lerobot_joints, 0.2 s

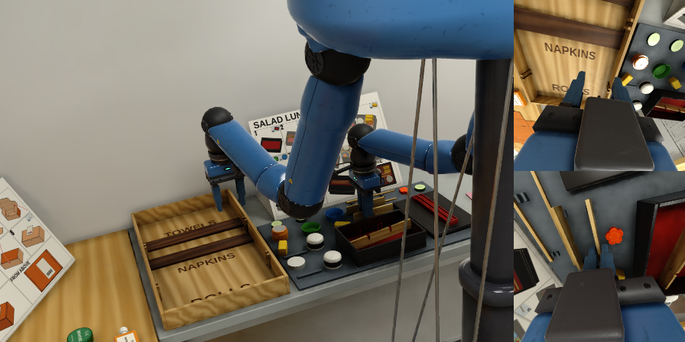R joints -25 17 74 0 -92 116, 495 -19 885, 0 0 -100, -100 0 0, 10. L joints 18 18 96 0 -114 -18, 511 354 1012, 0 0 -100, 0 -100 0, 51. Torso joints 809. Base. Camera -873 639 1762, 87 -23 -43, -31 -94 -12
{"right_j1.pos": -25.4, "right_j2.pos": 17.0, "right_j3.pos": 74.4, "right_j4.pos": -0.1, "right_j5.pos": -91.6, "right_j6.pos": 115.5, "right_grip.pos": 11, "left_j1.pos": 17.8, "left_j2.pos": 18.1, "left_j3.pos": 95.9, "left_j4.pos": 0.0, "left_j5.pos": -114.0, "left_j6.pos": -17.8, "left_grip.pos": 55, "t1.pos": 809.4, "forward.pos": 0.0, "left.pos": 0.0, "turn_left.pos": 0.0}

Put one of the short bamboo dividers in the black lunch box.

{"right_j1.pos": -25.4, "right_j2.pos": 17.0, "right_j3.pos": 74.4, "right_j4.pos": -0.1, "right_j5.pos": -91.6, "right_j6.pos": 115.5, "right_grip.pos": 0, "left_j1.pos": 17.8, "left_j2.pos": 18.0, "left_j3.pos": 95.9, "left_j4.pos": 0.0, "left_j5.pos": -114.0, "left_j6.pos": -17.8, "left_grip.pos": 54, "t1.pos": 809.4, "forward.pos": 0.1, "left.pos": 0.1, "turn_left.pos": 0.0}
